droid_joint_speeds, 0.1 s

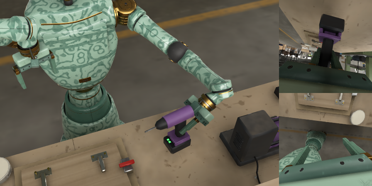R joints 149 41 -109 112 -88 113 -172, 393 -178 1176, 0 0 -100, 34 -94 0, 110. L joints 77 32 -35 42 137 -113 137, 652 270 999, 13 -81 -57, 99 15 2, 31. Torso joints 290. Camera 1294 -96 1966, -65 21 -73, 33 94 -2

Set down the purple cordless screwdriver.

[0.00, 0.00, 0.00, 0.00, 0.00, 0.00, 0.00, 0.00, -0.13, -0.04, 0.06, -0.20, -0.03, 0.09, -0.25, 1.00, 0.000]
